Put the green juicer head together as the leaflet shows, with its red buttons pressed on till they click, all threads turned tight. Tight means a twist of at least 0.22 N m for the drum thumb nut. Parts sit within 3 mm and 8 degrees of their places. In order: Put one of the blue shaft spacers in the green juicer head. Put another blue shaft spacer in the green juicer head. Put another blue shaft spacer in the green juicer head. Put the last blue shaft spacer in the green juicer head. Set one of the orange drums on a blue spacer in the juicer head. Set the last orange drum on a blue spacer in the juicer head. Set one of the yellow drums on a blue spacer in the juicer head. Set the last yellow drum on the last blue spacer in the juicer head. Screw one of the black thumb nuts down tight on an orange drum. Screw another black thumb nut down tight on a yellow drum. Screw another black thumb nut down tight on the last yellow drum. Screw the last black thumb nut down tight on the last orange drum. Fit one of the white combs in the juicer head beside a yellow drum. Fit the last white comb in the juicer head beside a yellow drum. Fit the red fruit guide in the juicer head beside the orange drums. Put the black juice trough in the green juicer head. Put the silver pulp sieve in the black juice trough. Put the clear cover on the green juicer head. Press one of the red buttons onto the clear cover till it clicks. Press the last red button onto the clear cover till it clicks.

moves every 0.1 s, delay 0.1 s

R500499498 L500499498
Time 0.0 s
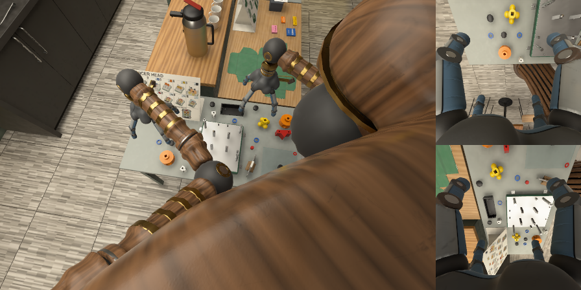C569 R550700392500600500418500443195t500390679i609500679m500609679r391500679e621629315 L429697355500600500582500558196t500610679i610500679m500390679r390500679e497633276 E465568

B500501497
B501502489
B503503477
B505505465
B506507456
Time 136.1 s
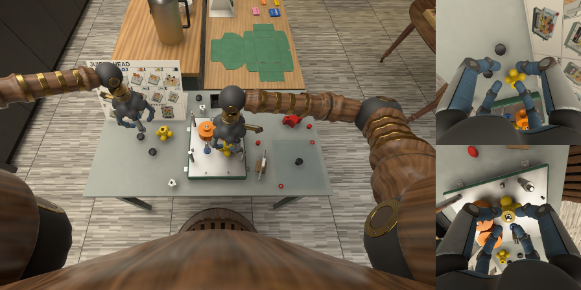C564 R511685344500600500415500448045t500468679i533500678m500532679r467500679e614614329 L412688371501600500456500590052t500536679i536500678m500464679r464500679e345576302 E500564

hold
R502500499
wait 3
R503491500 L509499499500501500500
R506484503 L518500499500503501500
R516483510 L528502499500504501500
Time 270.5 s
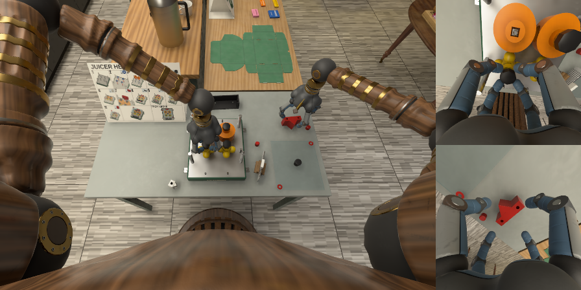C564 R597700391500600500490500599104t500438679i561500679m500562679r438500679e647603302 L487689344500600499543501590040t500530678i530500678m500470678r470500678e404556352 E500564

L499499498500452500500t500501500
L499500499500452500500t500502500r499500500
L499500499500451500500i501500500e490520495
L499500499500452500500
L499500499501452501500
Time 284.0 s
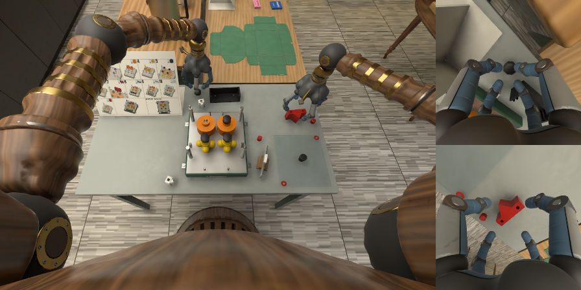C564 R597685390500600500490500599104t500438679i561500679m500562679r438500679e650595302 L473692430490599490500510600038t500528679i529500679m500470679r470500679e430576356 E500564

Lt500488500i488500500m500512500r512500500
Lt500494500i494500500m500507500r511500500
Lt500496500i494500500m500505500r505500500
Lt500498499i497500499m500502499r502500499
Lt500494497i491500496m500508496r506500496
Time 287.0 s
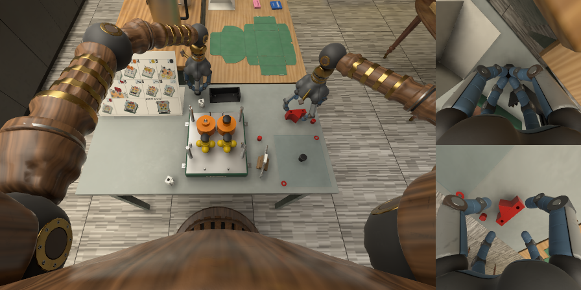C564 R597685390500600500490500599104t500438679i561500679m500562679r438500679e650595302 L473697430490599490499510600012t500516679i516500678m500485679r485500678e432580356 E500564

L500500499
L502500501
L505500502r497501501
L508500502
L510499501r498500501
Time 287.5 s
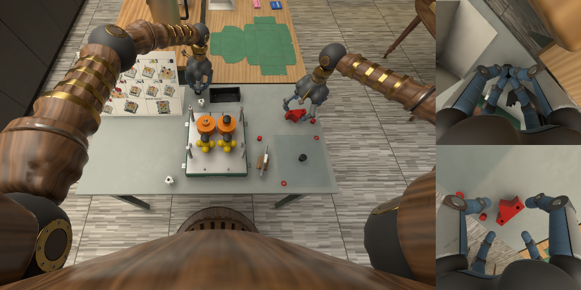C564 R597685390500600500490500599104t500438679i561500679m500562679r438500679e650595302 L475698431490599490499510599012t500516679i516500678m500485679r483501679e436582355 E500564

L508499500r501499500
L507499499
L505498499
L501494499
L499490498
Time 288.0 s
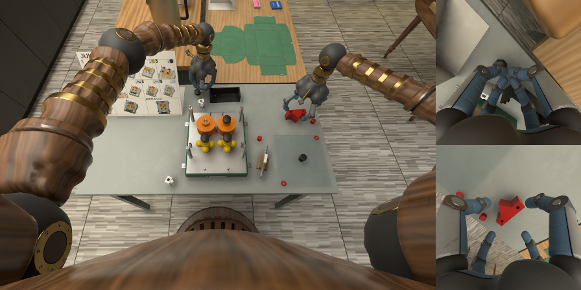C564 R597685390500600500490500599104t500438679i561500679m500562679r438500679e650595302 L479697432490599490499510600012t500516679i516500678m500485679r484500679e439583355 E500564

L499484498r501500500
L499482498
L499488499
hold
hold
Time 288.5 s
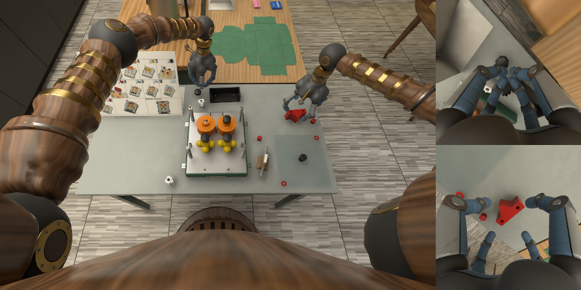C564 R597685390500600500490500599104t500438679i561500679m500562679r438500679e650595302 L479691432490599490499510600012t500516679i516500678m500485679r484500679e436579356 E500564

L499490498e503496500
L498479497e499485502
L496467498
L495458498500500499500
L494449497
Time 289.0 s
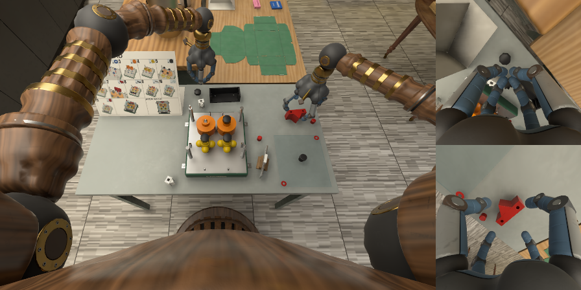C564 R597685390500600500490500599104t500438679i561500679m500562679r438500679e650595302 L478678431490599491500509600012t500516679i516500678m500485679r484500679e430568357 E500564

L493442497e488466501
L492439497e492464500
L492444496e493470499
L491473495
L491507496
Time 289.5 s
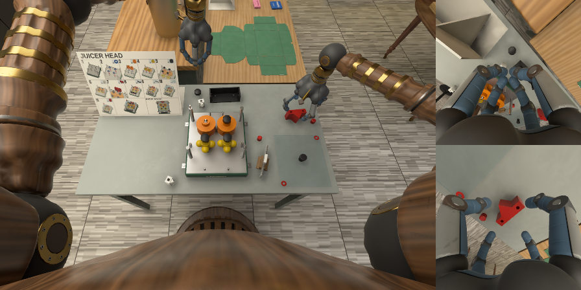C564 R597685390500600500490500599104t500438679i561500679m500562679r438500679e650595302 L474651430490599491500509600012t500516679i516500678m500485679r484500679e421550356 E500564

L493538498
L497554499e513538503
L500559498e518542503
L499556498e519542502
L499547498e518537500
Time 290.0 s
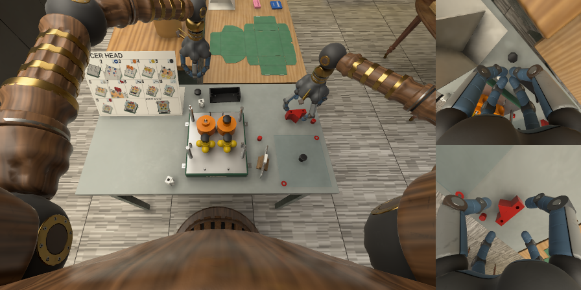C564 R597685390500600500490500599104t500438679i561500679m500562679r438500679e650595302 L473679429490599489499511599012t500516679i516500678m500485679r484500679e425568356 E500564

L499538498e517529499
L499526498
L499516498
L498507499
hold
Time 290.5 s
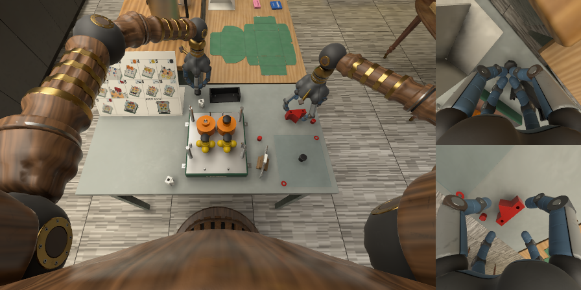C564 R597685390500600500490500599104t500438679i561500679m500562679r438500679e650595302 L473692429490599490500510599012t500516679i516500678m500485679r484500679e429577356 E500564

hold
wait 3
L499501499
L500503499
L500504498
L499504498500501500500
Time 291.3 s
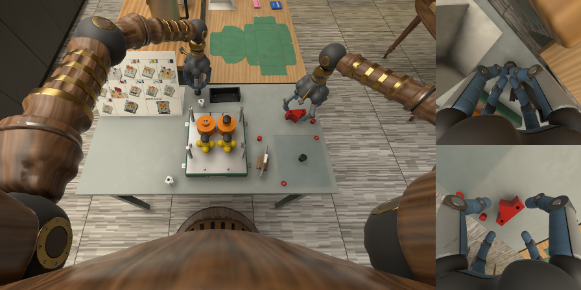C564 R597685390500600500490500599104t500438679i561500679m500562679r438500679e650595302 L473693430490599490500510600012t500516679i516500678m500485679r484500679e430578356 E500564

L499505498
L500505499
L500505499
L499504498
L499504498
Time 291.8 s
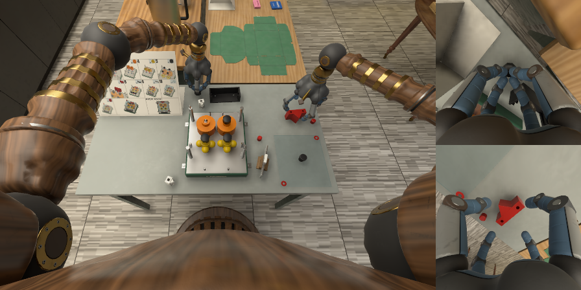C564 R597685390500600500490500599104t500438679i561500679m500562679r438500679e650595302 L473697430490599490500510599012t500516679i516500678m500485679r484500679e431580355 E500564

L499504499
L498505499
L498499498
Lr497502501
hold
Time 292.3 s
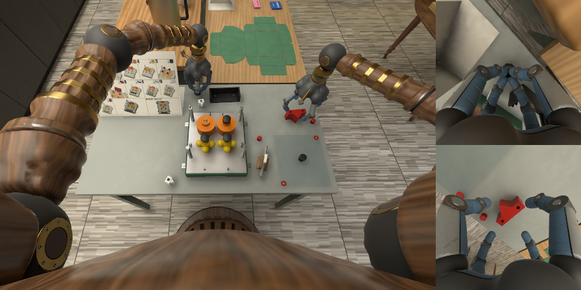C564 R597685390500600500490500599104t500438679i561500679m500562679r438500679e650595302 L473697430490599490500510600012t500516679i516500678m500485679r485500679e431581356 E500564

hold
hold
hold
hold
L499500499
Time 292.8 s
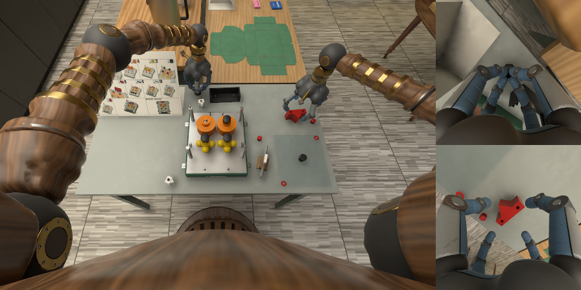C564 R597685390500600500490500599104t500438679i561500679m500562679r438500679e650595302 L473697430490599490500510600012t500516679i516500678m500485679r485500678e431581355 E500564

L501501499r498501501
L502500500
L505500501
L507500502
L509500501r500500501
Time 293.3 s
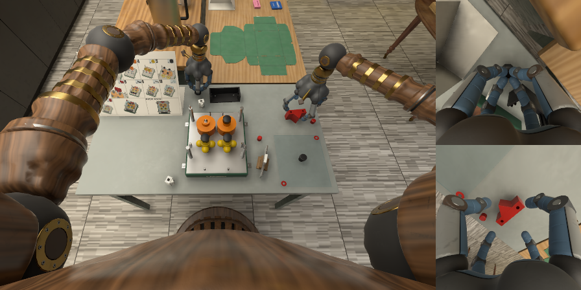C564 R597685390500600500490500599104t500438679i561500679m500562679r438500679e650595302 L475698431490599490500510599012t500516679i516500678m500485679r483501679e435583355 E500564

L509499501500500500500r501499500
L506498500
L504498499
L502495499
L500491498
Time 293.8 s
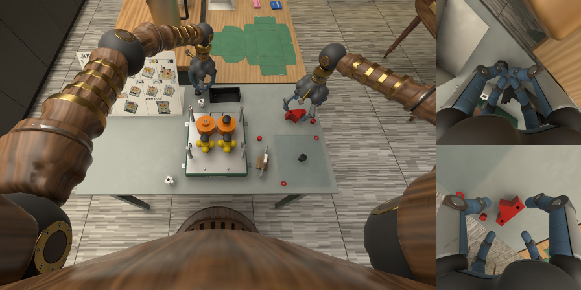C564 R597685390500600500490500599104t500438679i561500679m500562679r438500679e650595302 L479697432490599490500510599012t500516679i516500679m500485679r484500679e439584355 E500564

L499484498
L499481498
L499487498
hold
hold
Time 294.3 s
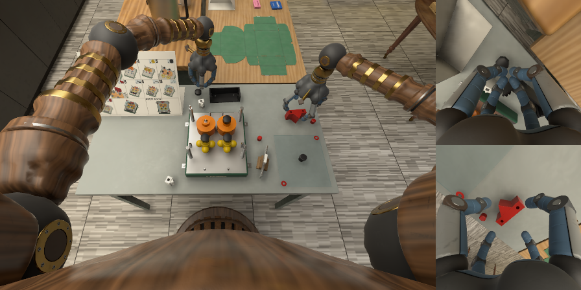C564 R597685390500600500490500599104t500438679i561500679m500562679r438500679e650595302 L479691432490599490500510600012t500516679i516500679m500485679r484500679e436579356 E500564

hold
L498490498500499500500e505495501
L498480498501498500500
L497469498503497500500
L495461496504495500500
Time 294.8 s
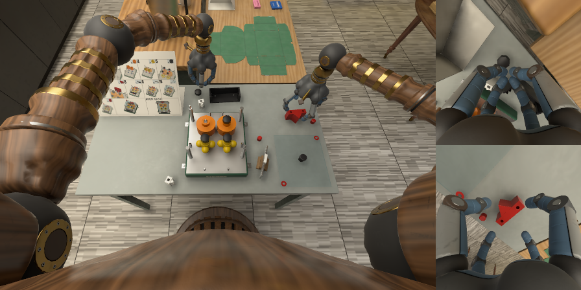C564 R597685390500600500490500599104t500438679i561500679m500562679r438500679e650595302 L479686431490599491498509600012t500516679i516500679m500485679r484500679e431572356 E500564

L493451496505493500500e479462501
Re497502504 L493445496506492500500e479457499
L493443496506491500500e481457496
L492448495506491501500
L493472496506491501500
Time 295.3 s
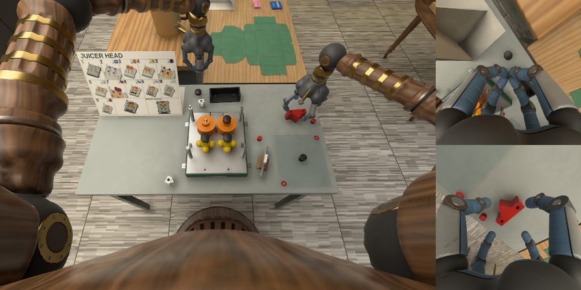C564 R597685390500600500490500599104t500438679i561500679m500562679r438500679e650595302 L475658430490599501484497599012t500516679i516500679m500485679r484500679e417547355 E500564

L493503496505492501500
L496533498503495501500
L498551500e513534506
L499558499e515538505
L500554498e515539504
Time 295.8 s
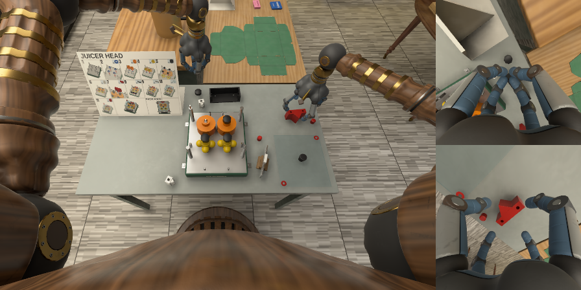C564 R597685390500600500490500599104t500438679i561500679m500562679r438500679e650595302 L474670430488599507474491596012t500516679i516500679m500485679r484500679e418556356 E500564

L499546497e514536503
L499537497e510530500
L499525499e509523500
L498516499e509517501
L499507499
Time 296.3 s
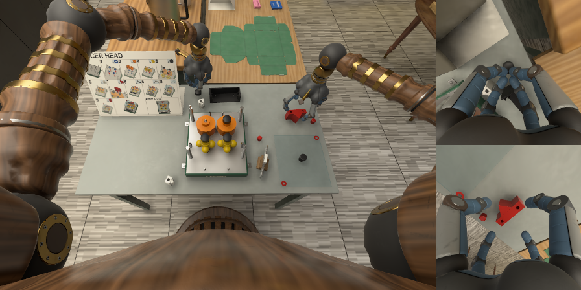C564 R597685390500600500490500599104t500438679i561500679m500562679r438500679e650595302 L473691430488599507474490596012t500516679i516500679m500485679r484500679e422569356 E500564

hold
hold
hold
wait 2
L499502499
L499504498
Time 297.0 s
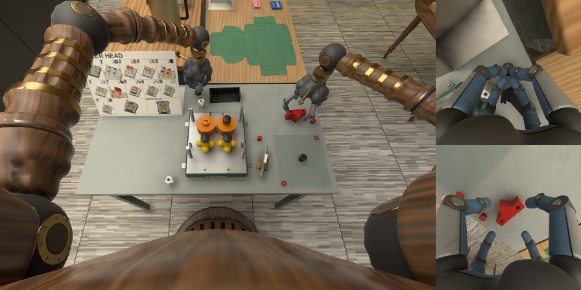C564 R597685390500600500490500599104t500438679i561500679m500562679r438500679e650595302 L473693430488599507475490596012t500516679i516500679m500485679r484500679e422570356 E500564

L499505498
L499504499500501500500
L499504499
L500504499
L500505498
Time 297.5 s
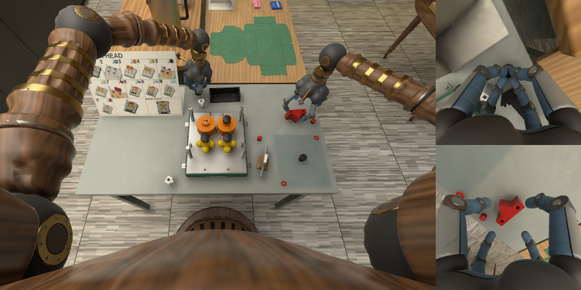C564 R597685390500600500490500599104t500438679i561500679m500562679r438500679e650595302 L473696429488599507475490596012t500516679i516500679m500485679r484500679e423572356 E500564

L499505498
L498505499
L499505499
L499499499
L498498499
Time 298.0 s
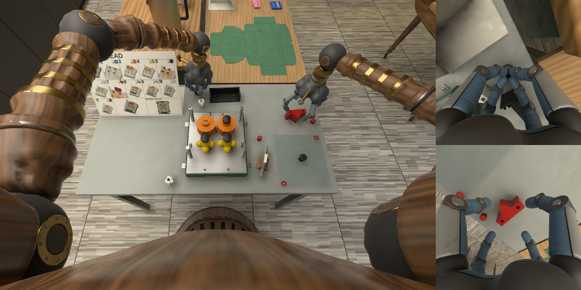C564 R597685390500600500490500599104t500438679i561500679m500562679r438500679e650595302 L474698430488599507476490596011t500516679i516500679m501486678r486500678e423574356 E500564

hold
hold
hold
hold
L499500499r499500500
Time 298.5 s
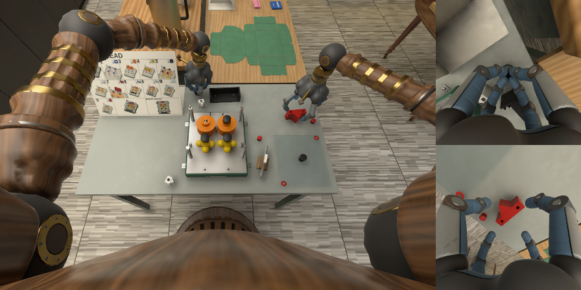C564 R597685390500600500490500599104t500438679i561500679m500562679r438500679e650595302 L473697429488599507475490596012t500516679i516500679m500485678r485500679e423573356 E500564

L499501499
L501501499r498501501
L504501500
L507500501
L509500502m499498501
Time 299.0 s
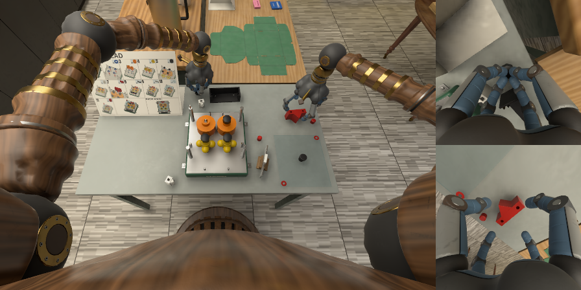C564 R597685390500600500490500599104t500438679i561500679m500562679r438500679e650595302 L476698430488599507475491596011t500516679i516500679m501485678r484501679e425574356 E500564

L509500501r500499500
L507499500m499498501
L503496499
L500491499m499500500
L499485499m500501500
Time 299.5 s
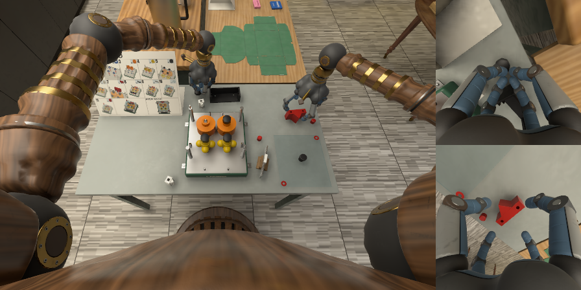C564 R597685390500600500490500599104t500438679i561500679m500562679r438500679e650595302 L479695430488599507475490596013t500516679i516500679m499484679r484500679e427574356 E500564

L499482499e501490501
L499487499
hold
hold
hold
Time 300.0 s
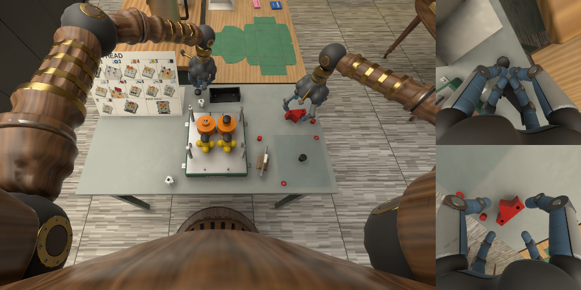C564 R597685390500600500490500599104t500438679i561500679m500562679r438500679e650595302 L479691431488599507475490596012t500516679i516500679m500484679r484500679e426571356 E500564

L498490499
L498479498
L497469498
L496462498e494478500
Re498500503 L494451499e492470499
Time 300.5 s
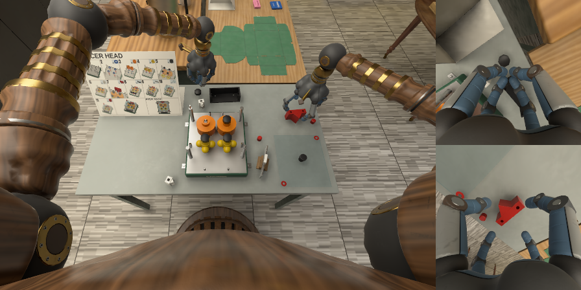C564 R597686390500600500490500599104t500438679i561500679m500562679r438500679e650596302 L478677430488599507476490596012t500516679i516500679m500484679r484500679e422562356 E500564

L494445498e491468498
L492443497e488470496
L492447497e490472495
L492474498499499500500
L493506498
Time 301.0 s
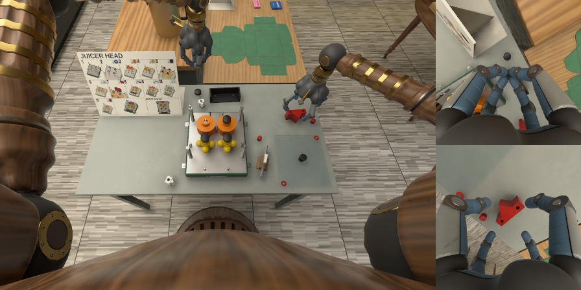C564 R597685391500600500490500599104t500438679i561500679m500562679r438500679e650595302 L474654430488599507475490596012t500516679i516500679m500485679r484500679e415545354 E500564

L495535499e507525504
L498551500e510535504
L499556499e512540504
L499554498e512539502
L499545497e513535502
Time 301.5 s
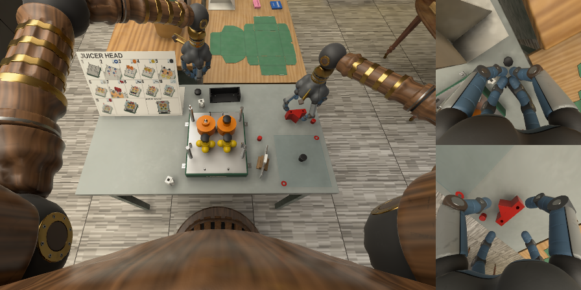C564 R597685390500600500490500599104t500438679i561500679m500562679r438500679e650595302 L473681429488599506475491596012t500516679i516500679m500485679r484500679e419561356 E500564

L500536498e512528500
L499525499
L499516498
L499507498
hold
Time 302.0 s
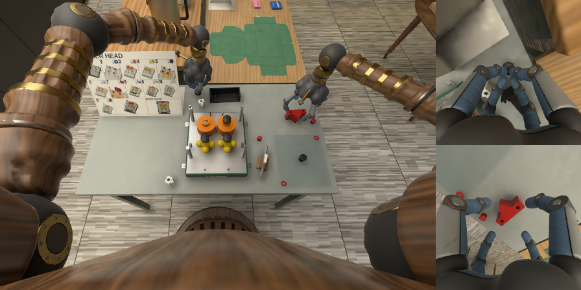C564 R597685390500600500490500599104t500438679i561500679m500562679r438500679e650595302 L473692429488599506475491596012t500516679i516500679m500485679r484500679e422570356 E500564

hold
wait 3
L499501500
L499504500
L499505499
L499504499501500499500
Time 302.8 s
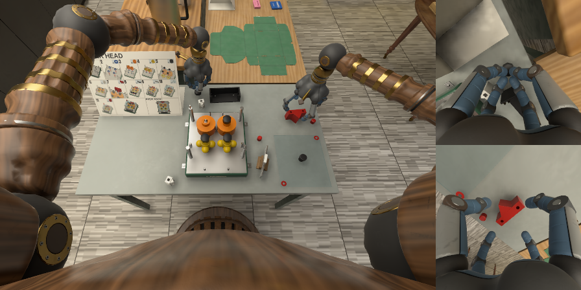C564 R597685390500600500490500599104t500438679i561500679m500562679r438500679e650595302 L473694430488599507475491596012t500516679i516500679m500485679r484500679e422572356 E500564

L499504499
L499505499
L499505499
L499505498
L499504499
